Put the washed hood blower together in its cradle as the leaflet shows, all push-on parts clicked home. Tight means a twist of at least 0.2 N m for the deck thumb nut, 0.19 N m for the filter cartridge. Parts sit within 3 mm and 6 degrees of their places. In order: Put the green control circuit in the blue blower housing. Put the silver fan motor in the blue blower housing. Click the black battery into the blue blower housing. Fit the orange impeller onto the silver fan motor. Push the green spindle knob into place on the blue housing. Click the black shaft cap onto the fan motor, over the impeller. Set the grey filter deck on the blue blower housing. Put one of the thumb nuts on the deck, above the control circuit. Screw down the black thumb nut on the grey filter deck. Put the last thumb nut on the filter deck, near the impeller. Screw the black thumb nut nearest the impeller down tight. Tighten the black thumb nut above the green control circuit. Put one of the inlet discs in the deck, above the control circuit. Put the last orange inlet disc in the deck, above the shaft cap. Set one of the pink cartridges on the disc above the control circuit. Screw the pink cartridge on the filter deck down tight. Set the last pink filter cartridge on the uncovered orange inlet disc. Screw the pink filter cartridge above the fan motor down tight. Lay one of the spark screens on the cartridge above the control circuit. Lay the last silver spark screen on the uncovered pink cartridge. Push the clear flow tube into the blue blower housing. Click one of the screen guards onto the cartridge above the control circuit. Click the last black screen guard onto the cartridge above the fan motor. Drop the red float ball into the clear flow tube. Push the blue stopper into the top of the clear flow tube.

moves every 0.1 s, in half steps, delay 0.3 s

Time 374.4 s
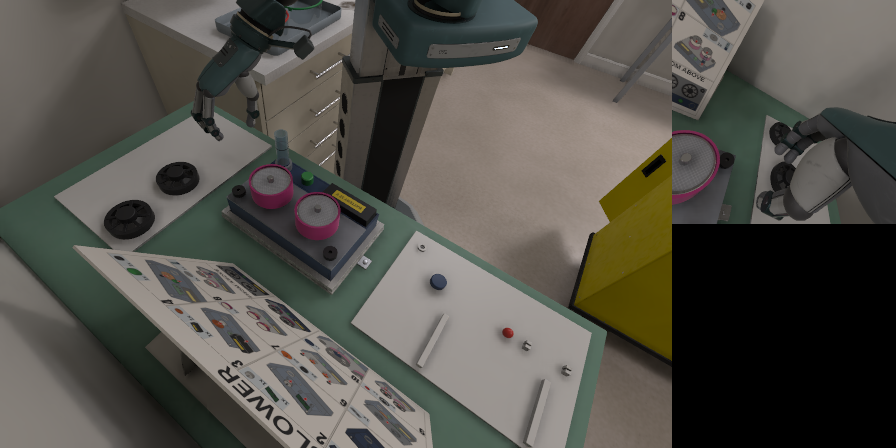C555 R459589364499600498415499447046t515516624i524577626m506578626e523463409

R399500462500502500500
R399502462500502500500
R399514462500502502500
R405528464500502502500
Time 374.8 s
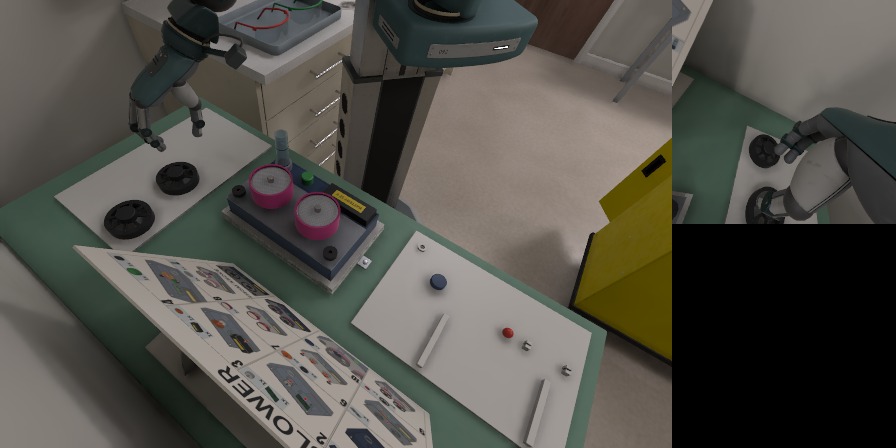C555 R437589356500600499414499450046t515516624i524578626m506578626e512472404

R419550469
R437572474
R461580483500500502500
R478576491
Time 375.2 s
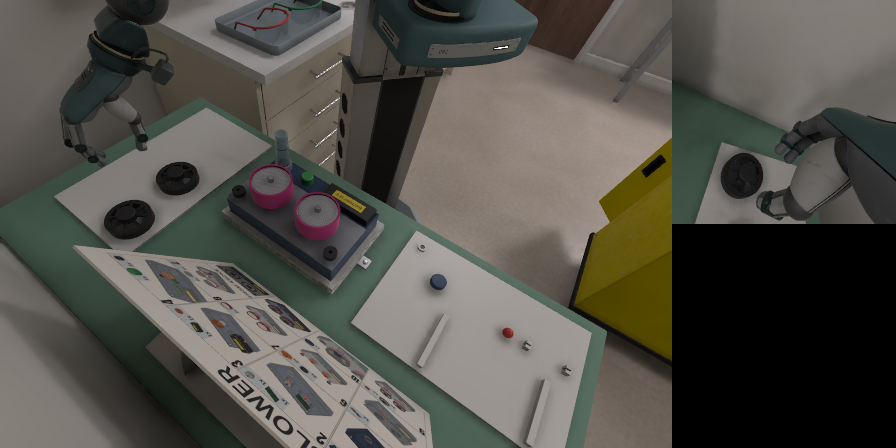C555 R416592347501600500413501451046t515516624i524578626m506578626e500486399

R492560498
R498542500
R500520500
R500506500
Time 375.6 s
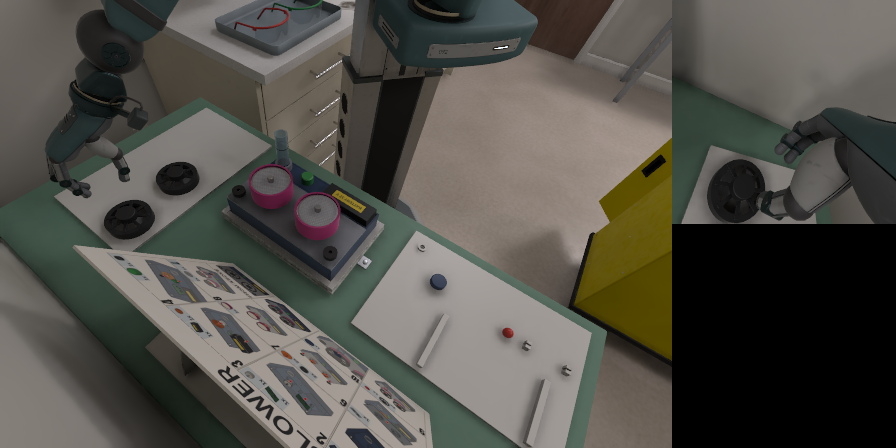C555 R406610343501600501413501451046t515516624i524578626m506578626e491505394

hold
hold
R504514498
R504530498
R504540498
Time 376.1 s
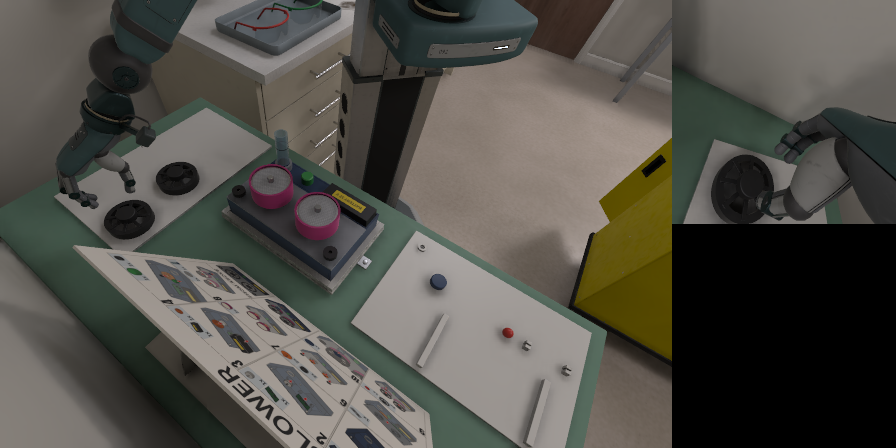C555 R406613343500600500413500451046t515516624i524578626m506578626e490507394

R502540498
R500536498
R500530500
R500524500
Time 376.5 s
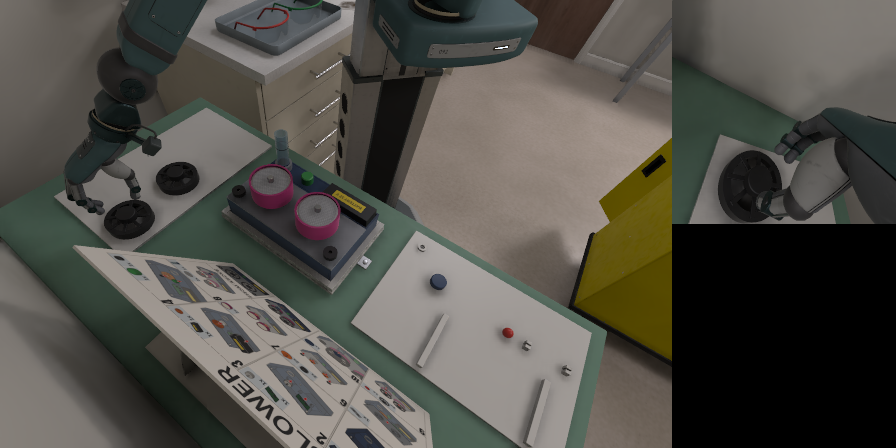C555 R406620343500600500413500451046t515516624i524578626m506578626e489512393

R500516500
hold
R500502500
hold
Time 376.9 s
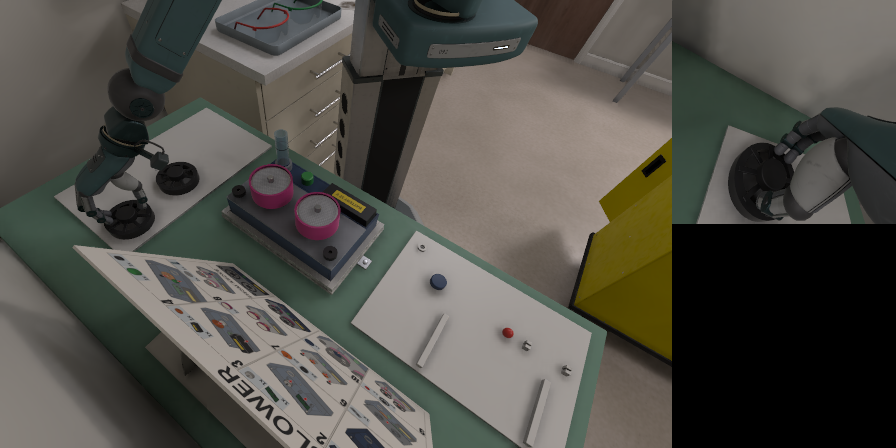C555 R406626343500600500413500451046t515516624i524578626m506578626e488515393

hold
Rt500505500i500495500m500495500
hold
Rt500505500i500495500m500495500
Rt500504500i500494500m500495500
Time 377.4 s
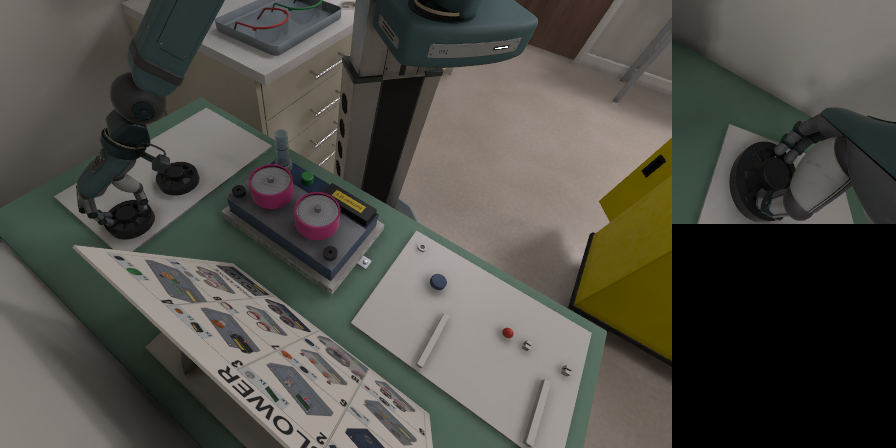C555 R406626343500600500413500451045t515517624i524577626m506577625e488516392

Rt500504500i500494500m500495500
Ri500494500m500495500
Rt500499500i500493500m500495500
Ri500493500m500495500
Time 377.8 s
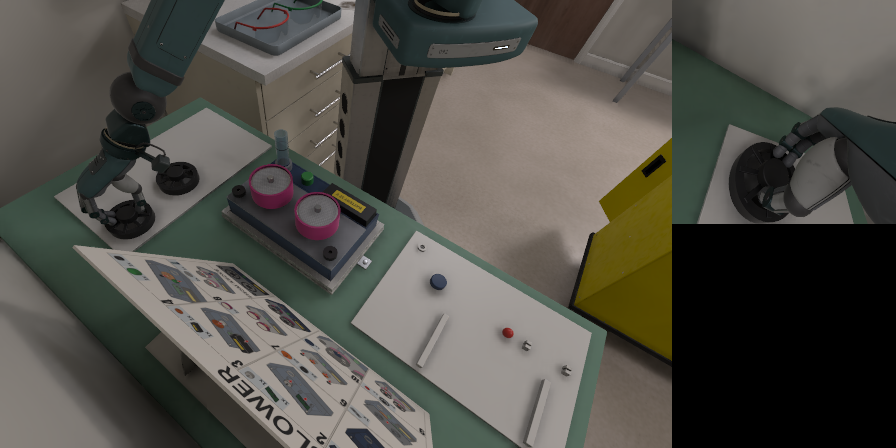C555 R406626343500600500413500451033t515522624i524571626m506570625e488516392

Ri500493500m500500499
Rt501506499i499498499m500499499
Rt501514497i499497498m500497498
Rt502520495i499494497m500493497
